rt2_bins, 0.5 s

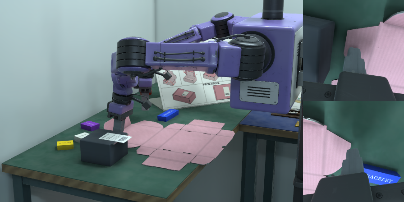R 563 -196 57, 2 1 -100, 38 -92 0, 0. L 533 97 39, 13 5 -99, 0 -100 -5, 0. Base. Camera -235 1535 632, 39 -88 -28, -91 -40 -1

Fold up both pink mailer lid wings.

0 112 123 106 130 124 65 255 131 144 117 135 138 128 255 128 128 128
